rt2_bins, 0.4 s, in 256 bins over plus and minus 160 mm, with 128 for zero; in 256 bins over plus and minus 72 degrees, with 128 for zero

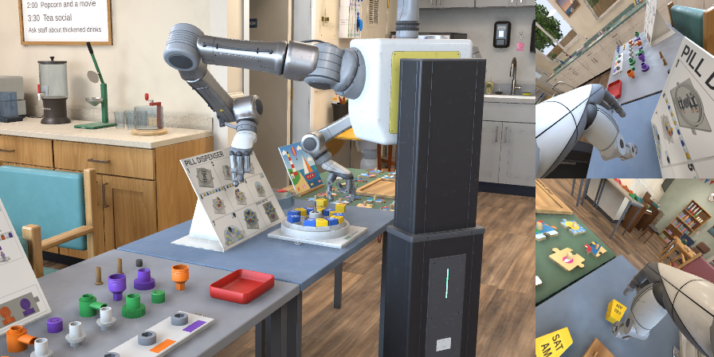R 574 -95 51, 0 0 -100, -63 -78 0, 36, tips 13 15 134, 16 86 135, 7 47 80, -11 44 71. L 326 399 203, -1 0 -100, 87 -50 -1, 35, tips 13 -15 134, 16 -86 135, 7 -47 80, -11 -43 71. Base. Camera -1527 1078 600, 90 -38 -20, -39 -92 0

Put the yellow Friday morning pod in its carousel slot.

0 128 127 112 128 127 129 214 129 137 128 128 120 128 128 128 128 128 128 128 128 128 128 128 128 128 168 128 128 128 128 128 128 128 128 128 128 128 128 128 128 128
